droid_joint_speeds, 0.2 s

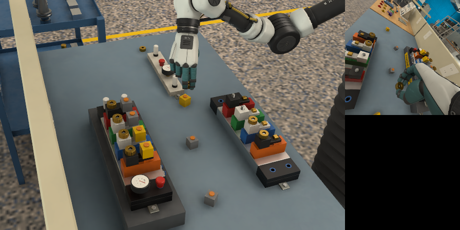R joints 53 19 73 47 -103 -47, 608 -285 145, 0 1 -100, 58 82 0, 16, tips 15 30 124, 25 62 126, 6 61 125, -10 43 56, -22 42 51. Torso joints 354. Base. Camera 1169 554 858, -40 -66 -64, -87 50 3

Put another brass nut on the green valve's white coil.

[0.03, -0.01, -0.09, -0.02, 0.02, -0.04, 0.99, 0.000, 0.000, 0.000, 0.000, 0.000, 0.000, 0.000, 0.000, 0.000, 0.000, 0.000, 0.000, 0.000, 0.000, 0.000, 0.000, -0.277, 0.037, 0.35]
